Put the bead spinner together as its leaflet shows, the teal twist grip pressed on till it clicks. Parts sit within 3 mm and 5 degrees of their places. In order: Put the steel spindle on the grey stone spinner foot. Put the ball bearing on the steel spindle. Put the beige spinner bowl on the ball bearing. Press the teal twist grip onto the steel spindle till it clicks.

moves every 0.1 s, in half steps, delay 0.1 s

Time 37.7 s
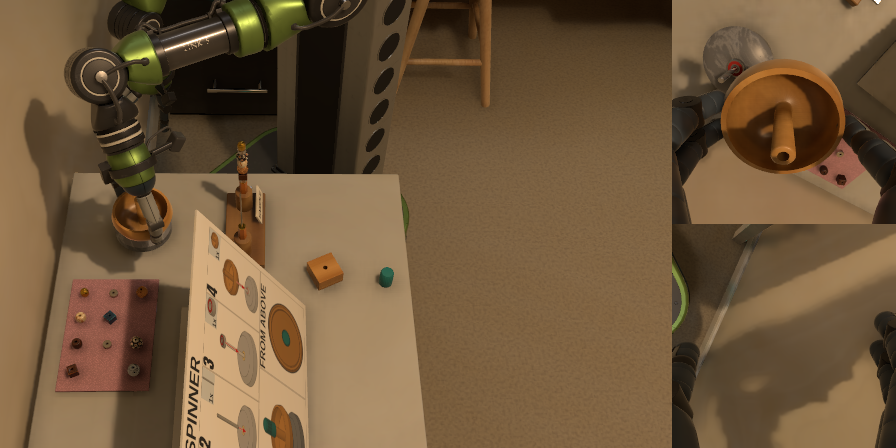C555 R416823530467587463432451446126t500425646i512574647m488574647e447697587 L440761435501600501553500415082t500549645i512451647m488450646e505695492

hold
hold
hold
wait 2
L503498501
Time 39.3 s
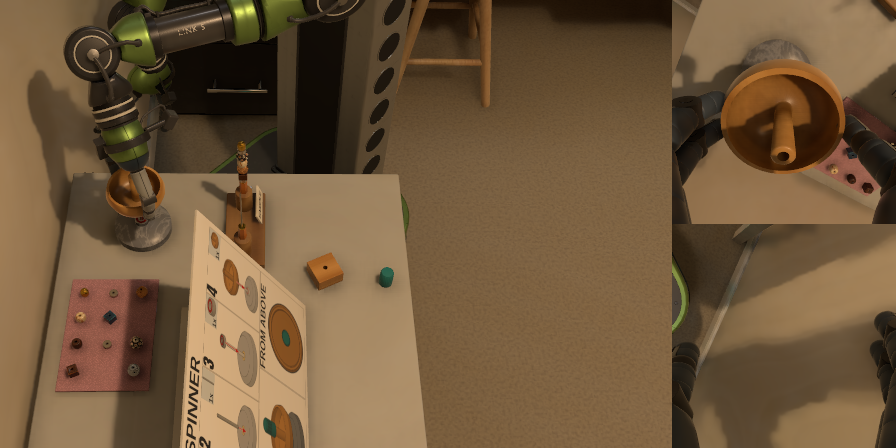C555 R416823530467587463432451446126t500425646i512574647m488574647e447697587 L436763449500600500553500415082t500549645i512451647m488450646e506695496

L499520509
L501522504
L503530501
L502540499
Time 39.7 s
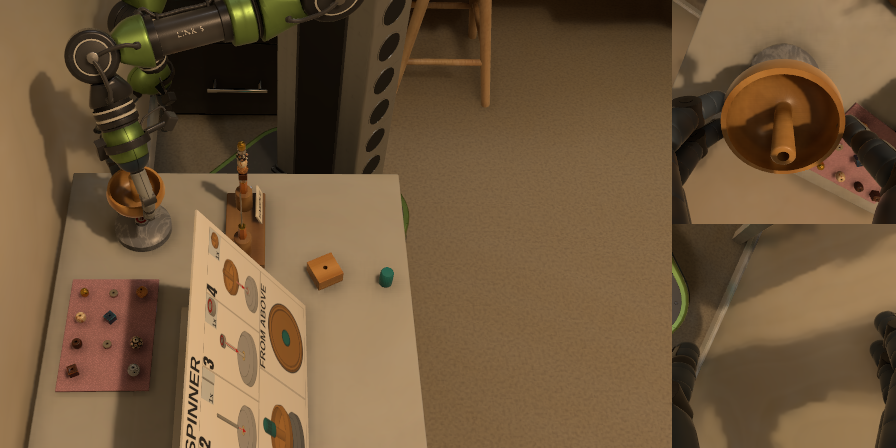C555 R416823530467587463432451446126t500425646i512574647m488574647e447697586 L436767450500600500553500415082t500549645i512451647m488450646e505695496

L502550499
L503554501
L503548501
L503536501
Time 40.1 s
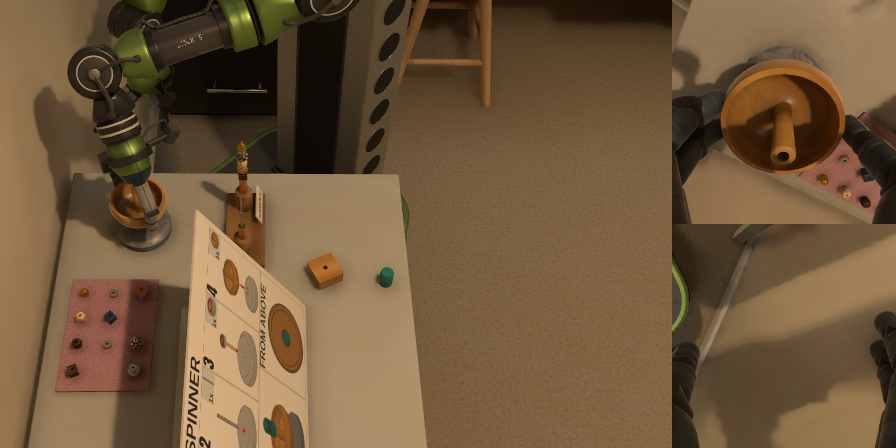C555 R416823530467587463432451446126t500425646i512574647m488574647e447697587 L436774449500600500553500415082t500549645i512451647m488450646e504695495

L503522501
hold
hold
hold
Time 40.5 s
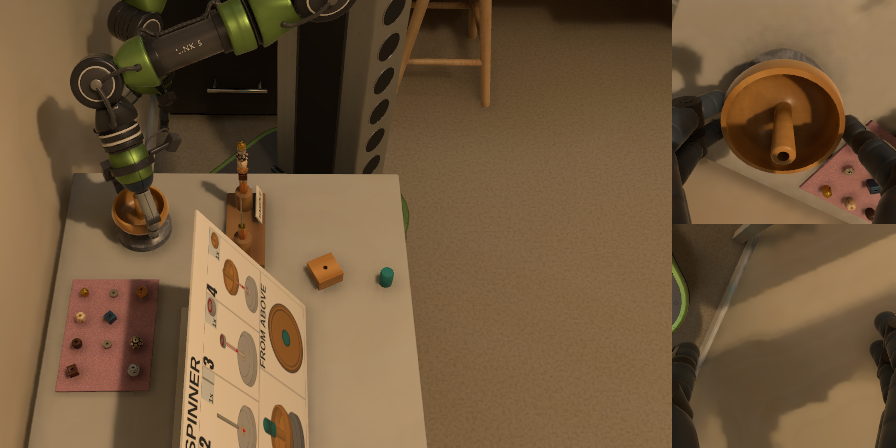C555 R416823530467587463432451446126t500425646i512574647m488574647e447697587 L436778449500600500553500415082t500549645i512451647m488450646e503695495

hold
L500500500t500494500i500505500m500505500
Lt500501500i500500501m500500501
L500500500t500502500i500498500m500498500
Lt500502500i500497500m500497500
Lt500503500i500496500m500496500
L503496501t500508500i500493500m500493500
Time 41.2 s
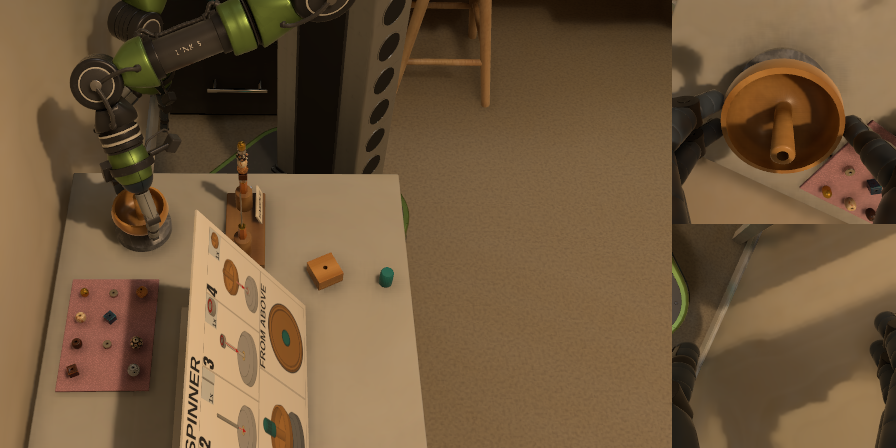C555 R416823530467587463432451446126t500425646i512574647m488574647e447697587 L436778449500600500553500415088t500552645i512447647m488447647e502695494

L503478501t500509500i500493500m500493500
L503454501
L508420499
L517394495
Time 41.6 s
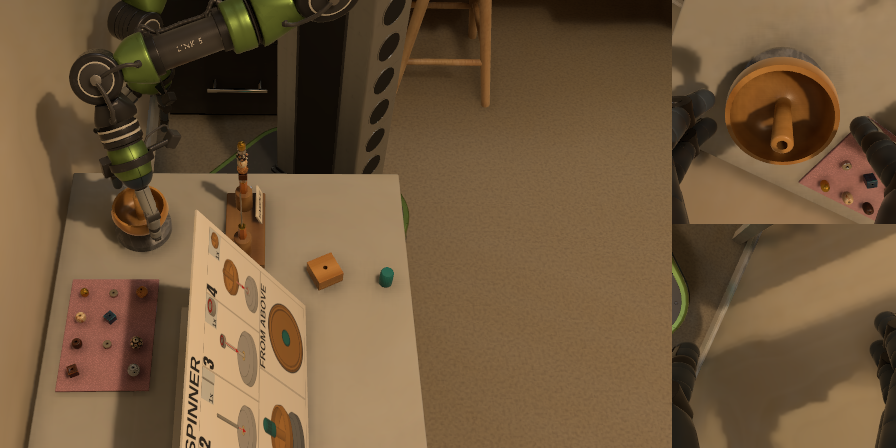C555 R416823530467587463432451446126t500425646i512574647m488574647e447697587 L436773449500600500553500415103t500561645i512441647m488440647e504695495

L546388486502500499500
L578394474504498500500
L605408466506498500500
L620416460506496500500
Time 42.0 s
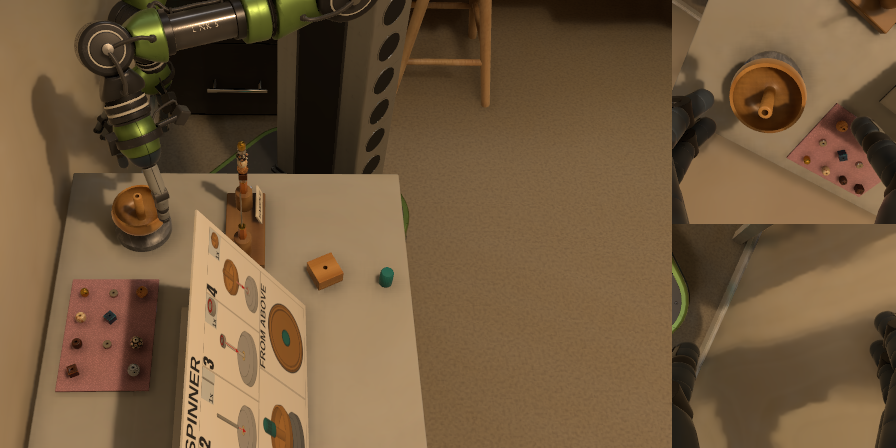C555 R416823530467587463432451446126t500425646i512574647m488574647e447697587 L445756446499600502554502416103t500561645i512441647m488440647e513697498

L628424461508496499500
L634432463509496501500
L638446470511498502500
L642460474512498504500
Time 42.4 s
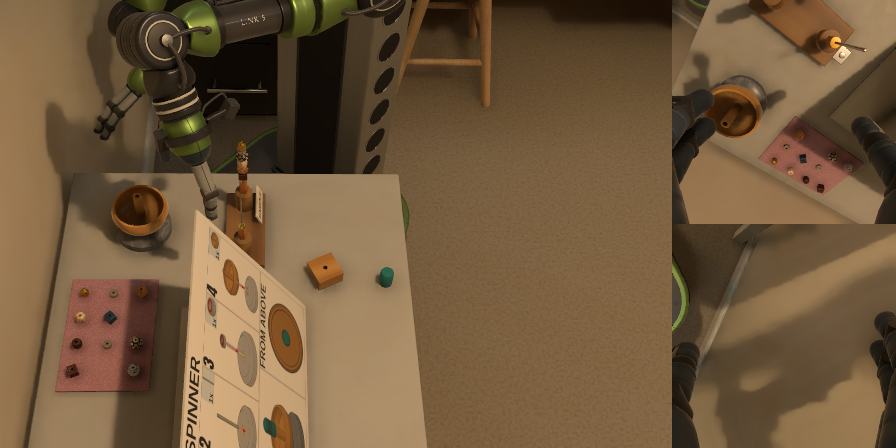C555 R416823530467587463432451446126t500425646i512574647m488574647e447697586 L465746440498600507555507417103t500561645i512441647m488440647e524698503

L648482477513498506500
L648502479514498508500
L648522477512498508500
L645536476512498508500
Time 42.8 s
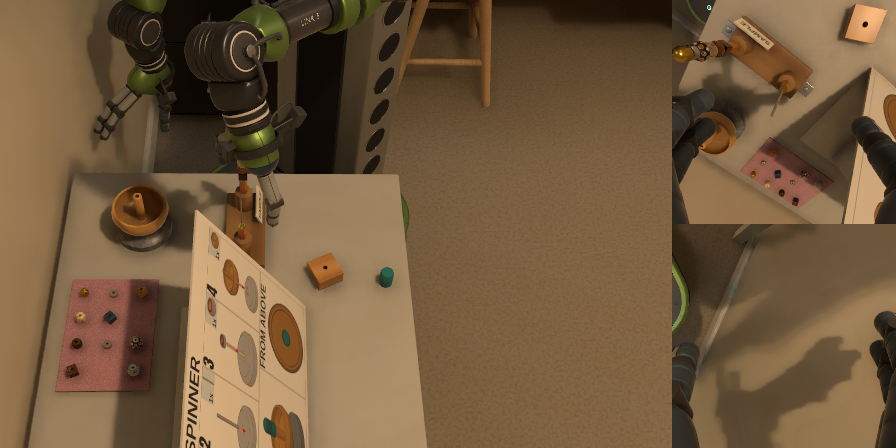C555 R416823530467587463432451446126t500425646i512574647m488574647e447697586 L487744436494599515555516418103t500561645i512441647m488440647e531697512

L643544476509498507500
L641550477507500506500
L642554479502502506500
L640556480500504504500
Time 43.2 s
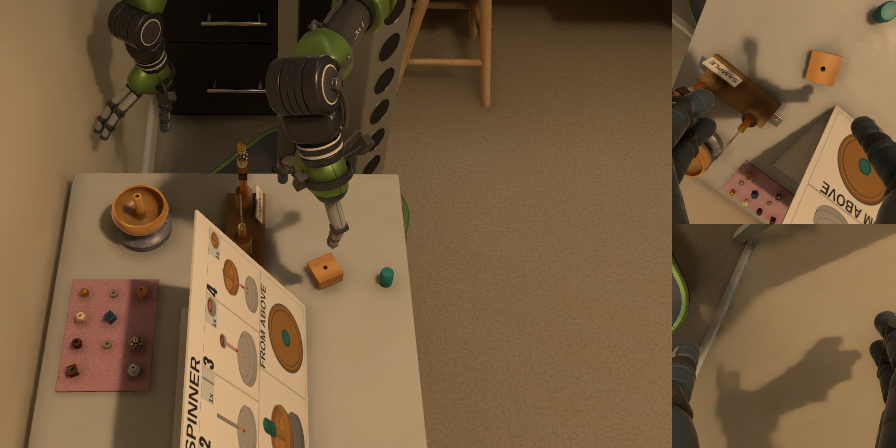C555 R416823530467587463432451446126t500425646i512574647m488574647e447697586 L509752432490597520555522419103t500561645i512441647m488440647e529696518

L636556481499504503500
L628554482498506501500
L608546486
L582536490496504501500
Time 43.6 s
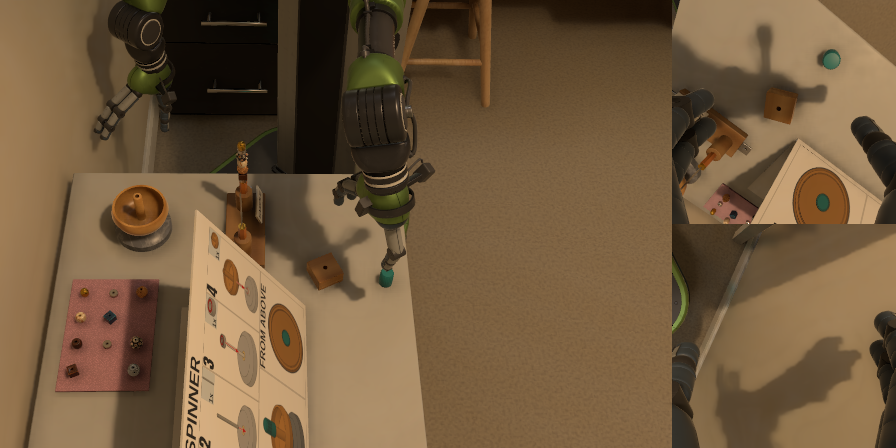C555 R416823530467587463432451446126t500425646i512574647m488574647e447697586 L529760430488597520552523418103t500561645i512441647m488440647e524696519

L552522495
hold
hold
L504500500499500498500
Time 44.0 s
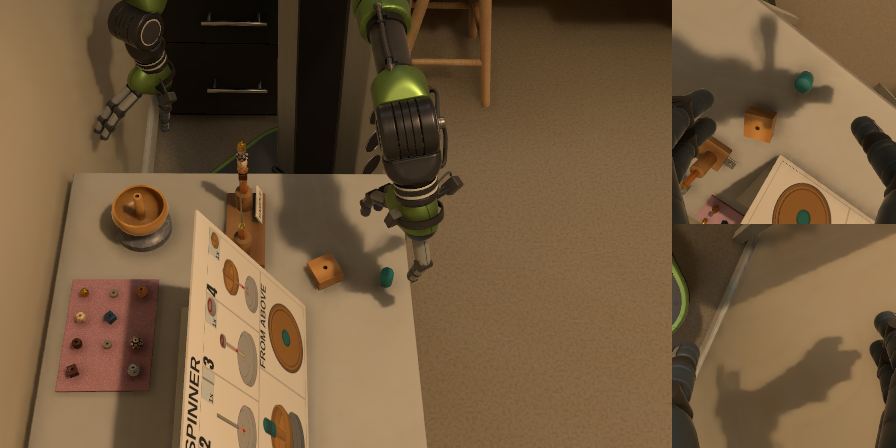C555 R416823530467587463432451446126t500425646i512574647m488574647e447697586 L535763429487597519551523417103t500561645i512441647m488440647e523696518

hold
hold
L500514500t500496500i500503500m500504500
L501530502t500488500i500511500m500512500
L499554503t500488500i500511500m500512500
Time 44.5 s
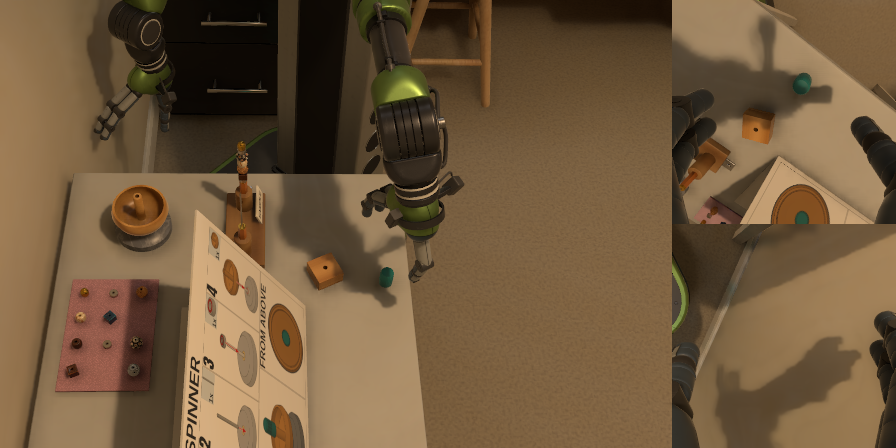C555 R416823530467587463432451446126t500425646i512574647m488574647e447697586 L535763429488597519551522417099t500559645i512442647m488442647e523696518

L499572503t500488499i500511500m500512499
L499582503t500488493i500511494m500512493
L501584502t500487488i500511490m500512488
L501580502t500487486i500513485m500512486
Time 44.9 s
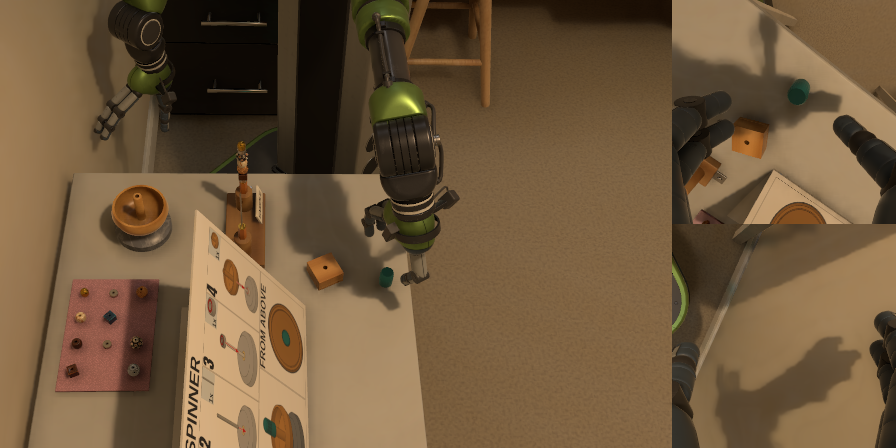C555 R416823530467587463432451446126t500425646i512574647m488574647e447697586 L535774429488597519551523417065t500542642i512458644m488460643e523697516

L501574502t500489490i500511489m500511490
L501562502t500490495i500511494m500510495
L501550504t500501499i500499500m500499499
L501538502t500495498i500504498m500504499
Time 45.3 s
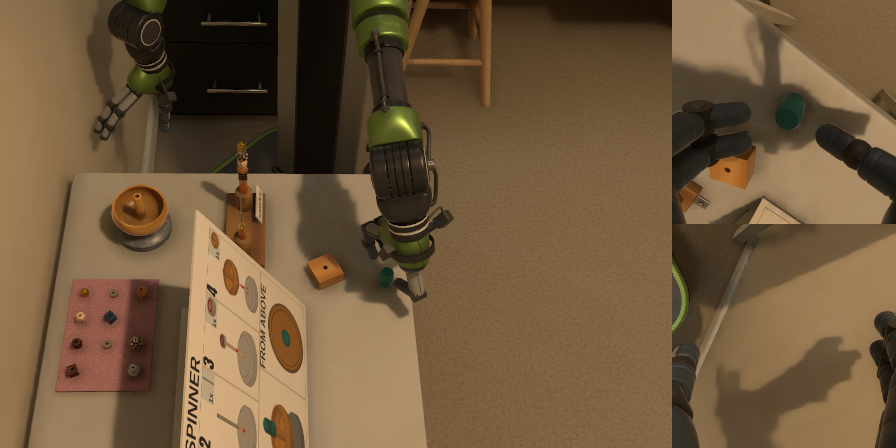C555 R416823530467587463432451446126t500425646i512574647m488574647e447697586 L535786429488597519551523417038t500528630i512472631m488473631e523697513

L501530502t500498499i500502499m500501500
Lt500495498i500505498m500504499
L501510502t500494498i500505499m500505499
Lt500500501i500501500m500501500
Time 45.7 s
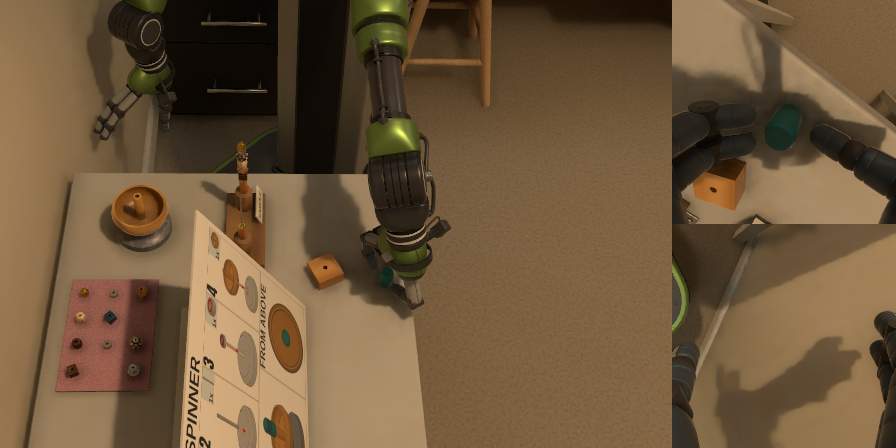C555 R416823530467587463432451446126t500425646i512574647m488574647e447697586 L535790429488597519551523417033t500525628i512475630m488475630e524697511

hold
Li500499501m500499501
hold
Lt500496500i500504500m500504500
Lt500495500i500505500m500505500
L499498503t500495500i500505500m500505500
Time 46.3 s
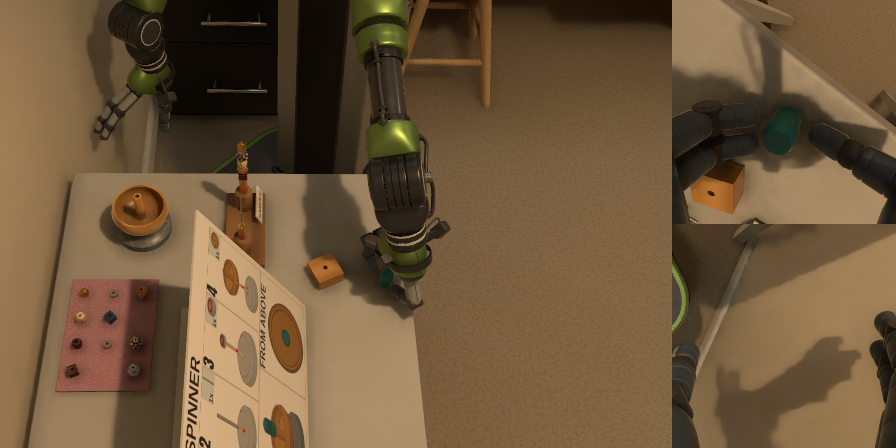C555 R416823530467587463432451446126t500425646i512574647m488574647e447697586 L535791429488597519551522417029t500524629i512477630m488477630e524697511

Lt500495500i500505500m500505500
Lt500495500i500505500m500505500
Lt500495500i500505500m500505500
Lt500495500i500505500m500505500
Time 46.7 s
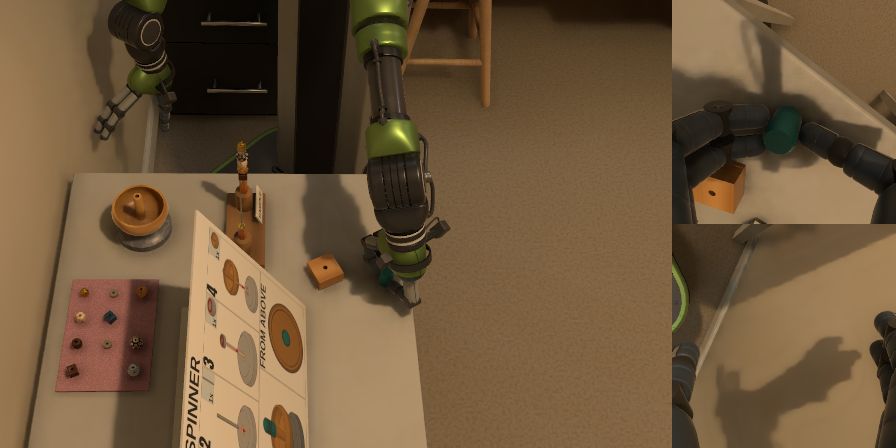C555 R416823530467587463432451446126t500425646i512574647m488574647e447697586 L535790429488597519551522417017t500517629i512483631m488483631e524697511

Lt500498499i500501499m500501499
Lt500493495i500505497m500505497
Lt500488492i500508495m500508495
L500496500t500487491i500510495m500510495
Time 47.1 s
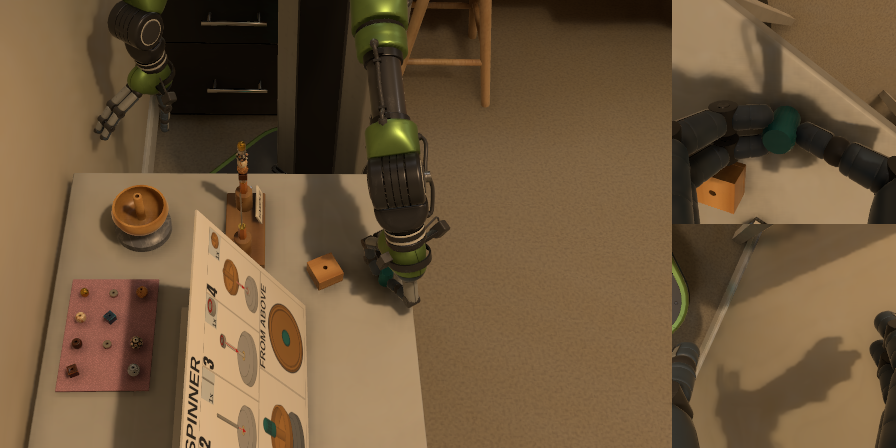C555 R416823530467587463432451446126t500425646i512574647m488574647e447697586 L535790429488597519551522417013t500515628i512485630m488485630e524697511

L500478500t500488493
L498452501t500489494
L484422504
L467398509
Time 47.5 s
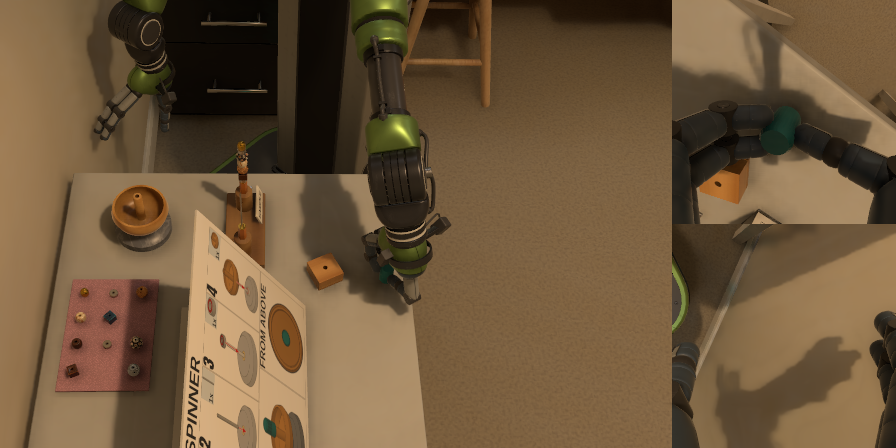C555 R416823530467587463432451446126t500425646i512574647m488574647e447697586 L535785429488598519551522417012t500514628i512485630m488485630e523697514

L435392515502498499500
L407398521504496499500
L385406524504494500500
L375412525504494500500
